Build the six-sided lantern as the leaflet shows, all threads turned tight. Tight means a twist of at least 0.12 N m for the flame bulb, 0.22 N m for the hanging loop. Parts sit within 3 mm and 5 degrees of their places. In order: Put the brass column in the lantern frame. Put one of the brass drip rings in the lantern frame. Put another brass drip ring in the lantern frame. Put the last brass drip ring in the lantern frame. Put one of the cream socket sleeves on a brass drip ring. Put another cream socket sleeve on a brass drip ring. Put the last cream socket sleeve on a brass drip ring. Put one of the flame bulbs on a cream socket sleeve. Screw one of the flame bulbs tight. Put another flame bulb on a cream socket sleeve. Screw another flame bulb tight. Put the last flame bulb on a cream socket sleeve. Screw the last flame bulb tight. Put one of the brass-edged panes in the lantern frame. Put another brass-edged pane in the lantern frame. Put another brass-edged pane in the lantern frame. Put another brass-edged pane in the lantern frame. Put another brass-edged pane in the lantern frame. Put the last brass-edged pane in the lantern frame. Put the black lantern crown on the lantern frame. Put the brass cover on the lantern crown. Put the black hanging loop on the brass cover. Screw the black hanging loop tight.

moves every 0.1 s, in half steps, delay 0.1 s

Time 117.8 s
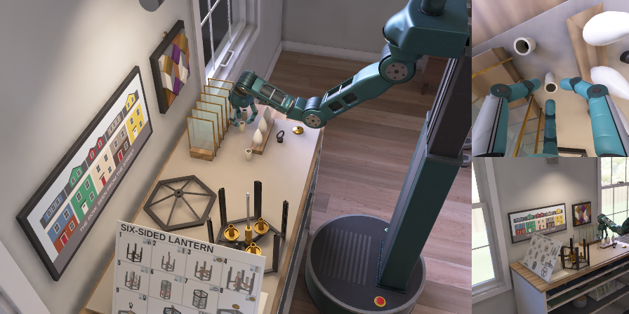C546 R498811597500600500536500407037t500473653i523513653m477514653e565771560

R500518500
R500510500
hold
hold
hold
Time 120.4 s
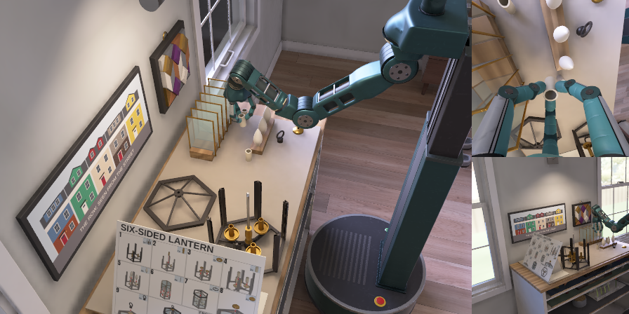C546 R495781566512599498553491416019t500483652i515509652m485509652e552761549

R461458406498474504500
R463458404500474506500
R467456402500474506500
R469456402500476506500
R473458402498476508500
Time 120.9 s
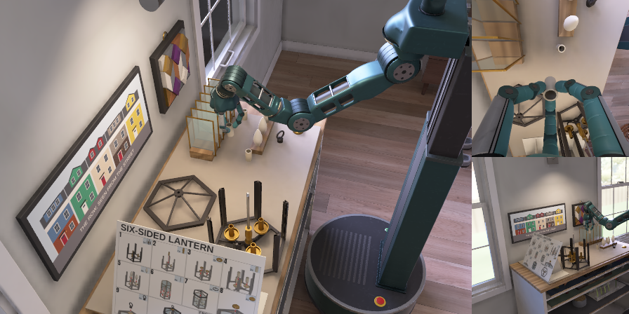C546 R486770543509600500571494430019t500483652i515509652m485509652e546752535

R477458402498476508500
R481458400498476508500
R485458398498476508500
R491460398498476508500
R497460398498478508500
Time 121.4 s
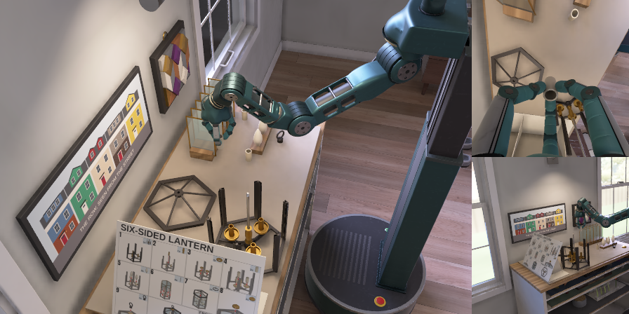C546 R480759515501600500585499447019t500483652i515509652m485509652e543743520

R501462398498478508500
R507464396498478508500
R513466396498478508500
R519468396496478508500
R525472398496478506500
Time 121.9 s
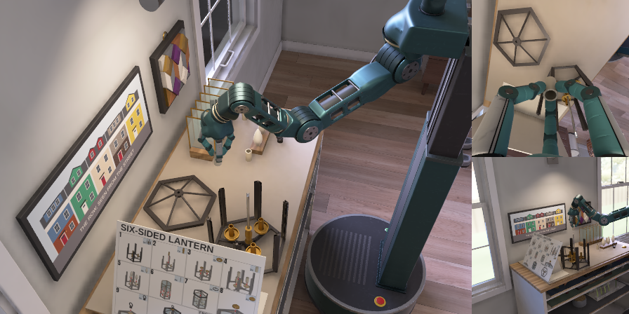C546 R482749487494600498594505466019t500483652i515509652m485509652e546736505

R531476398496478504500
R537478398496478504500
R543484398496478504500
R547490400498478504500
R551502404498478502500
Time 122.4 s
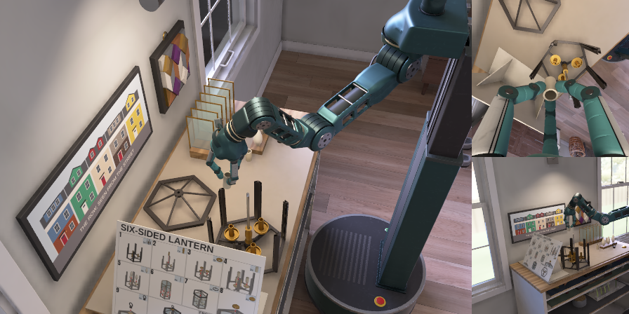C546 R491744459491599495599508486019t500483652i515509652m485509652e553731491

R555514410498478500500
R554538424500480498500
R548568446504482494500
R536590474508488492500
R520602500508492492500
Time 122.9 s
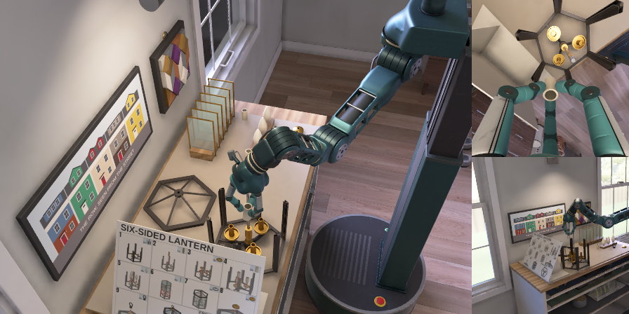C546 R504758441495600496600505503019t500483652i515509652m485509652e562738484

R510596512506496492500
R506578514504498494500m510495495
R504558510
R502544504
R500526500500500500500
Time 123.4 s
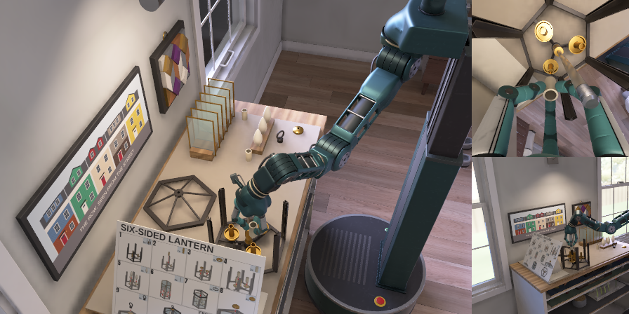C546 R506777444500600499600500506019t500483652i515509652m485509652e566748488

R500512500
hold
hold
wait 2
R500520500502500498500
R500540500504500498500
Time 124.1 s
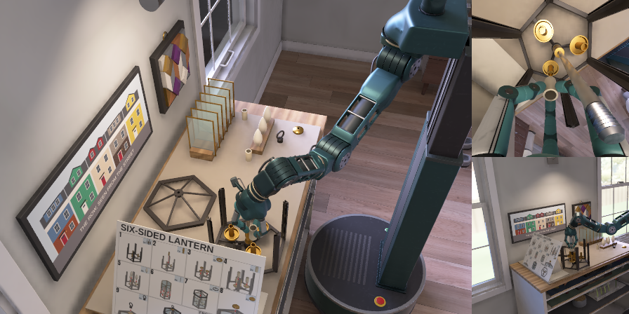C546 R506779444500600500600500506019t500483652i515509652m485509652e566749488

R502542502
R500530500
R500522502
R500516500
R500512500
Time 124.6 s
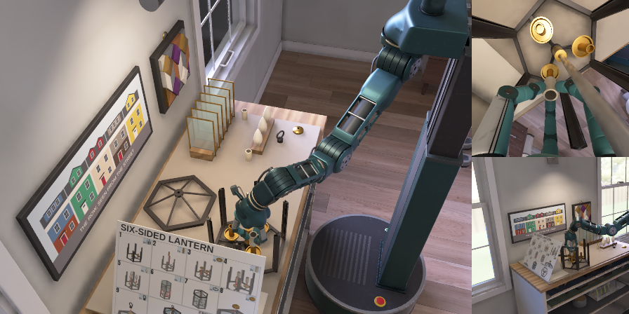C546 R506788444501600502600499506019t500483652i515509652m485509652e567751489

R500510500
hold
hold
hold
R500518500
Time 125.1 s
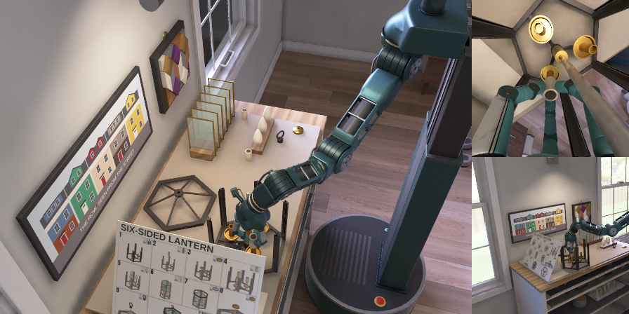C546 R506790444501600501600499506019t500483652i515509652m485509652e567752489

R502536500
R502540502
R500534500
R500526500
R500518500
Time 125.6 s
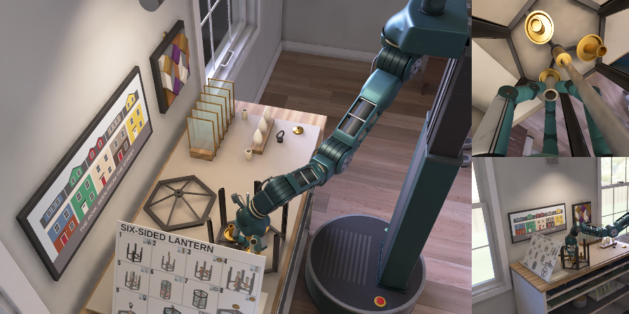C546 R506799444501600502600499506019t500483652i515509652m485509652e568754490

R500512500
R500508500
R500504500i488492493m510495495
hold
hold
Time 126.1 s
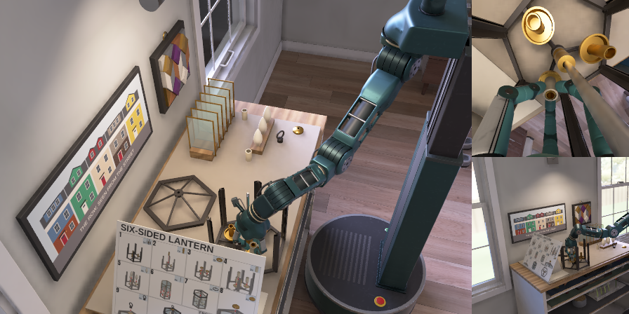C546 R506801444501600501600499506018t500483652i515509652m485509652e569755491

Rt500504499i494496497m505498498
Rt500501500i500500501m501500500
Rt500499500i501501500m499500500
Rt500498500i501501500m499501500
Rt500498499i502501499m498501499
Rt500497500i502501500m498501500
Ri502501500m498501500
Ri502501500m498501500
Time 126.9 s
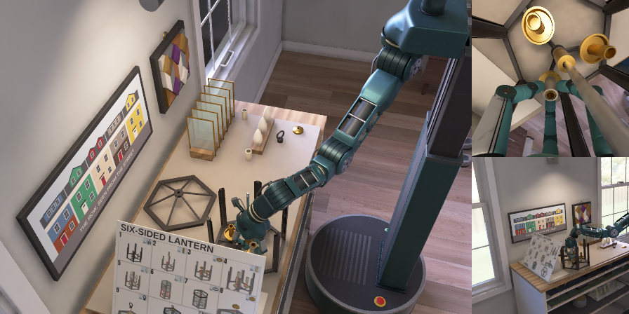C546 R506801444501600501600499506026t500479652i518511652m482511652e569755491

R500484500t500498500
R500458500
R500428500
R500404502
R500390500
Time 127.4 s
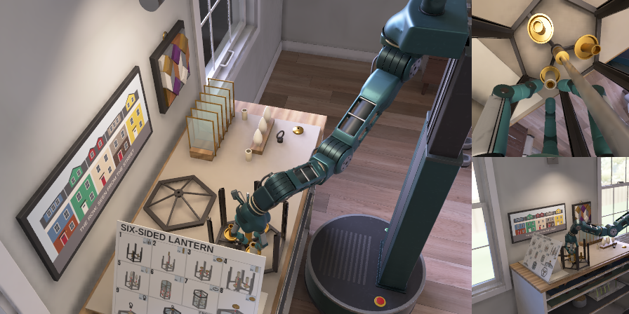C546 R506787444500600501600499506029t500477652i520511652m481511652e567751489

R500388498498502502500
R498390496496504504500
R498388496494506506500
R494390506492512508500
R490394524490516508500
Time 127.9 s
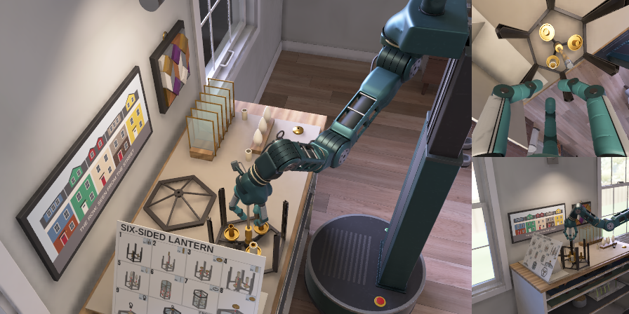C546 R505757443495600496600505500029t500477652i520511652m480511652e563738484

R480416550492522506500
R468450578494526504500
R459484598498528500500
R461514602500526498500
R465530602502526496500
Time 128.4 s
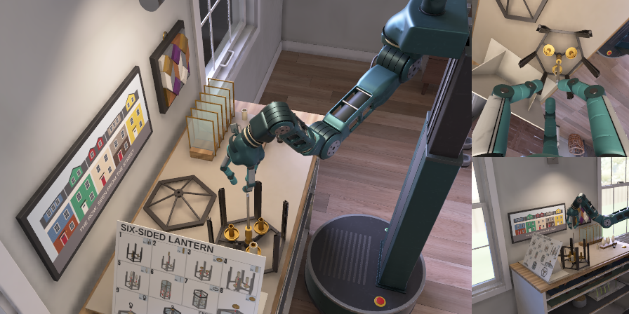C546 R498746464491599493597507477029t500477652i520511652m480511652e555738492

R471542600502524496500
R475548598504524496500
R481554596504524496500
R485556596504524494500
R489558596504522494500
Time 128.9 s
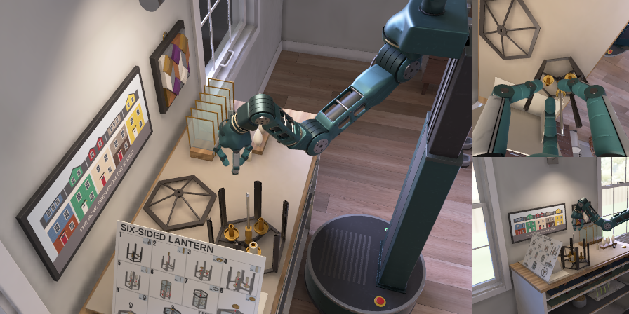C546 R492759491495600497590504456029t500477652i520511652m480511652e552749507

R495556596502522496500
R499556596502524496500
R503556596504524494500
R505556596504522496500
R509554596502522496500
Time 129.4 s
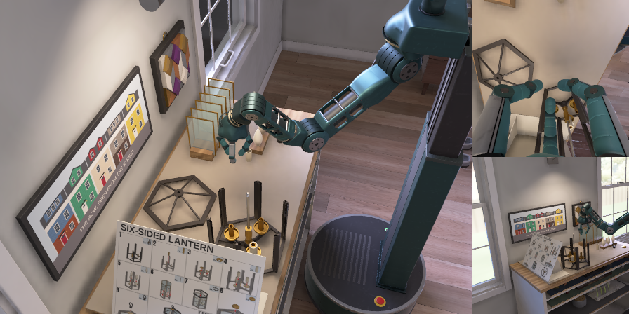C546 R493774517499600500578501438029t500477652i520511652m480511652e555761521

R515552596502524496500
R519552596502524498500
R523554596502524498500
R525554594502524498500
R527554590500524500500
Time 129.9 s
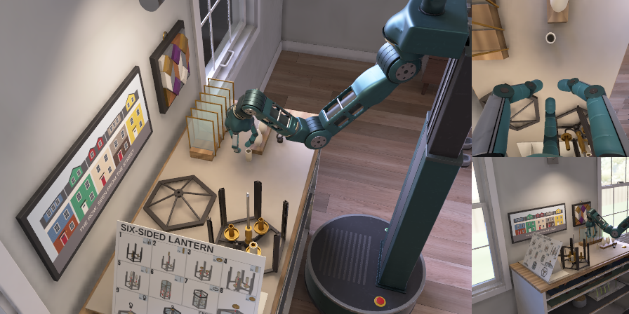C546 R499789543501600501562500422029t500477652i520511652m480511652e562771535

R528552580500522502500
R524548562500518502500
R516542538500512502500
R508536516500506500500
R502526504
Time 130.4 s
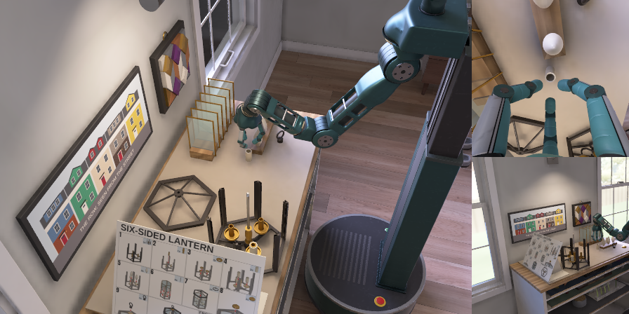C546 R505801557500600500550500414029t500477652i520511652m480511652e570778542

hold
hold
R500500500
hold
R500514500t500496500i503502500m496502500
R500536502500500502500
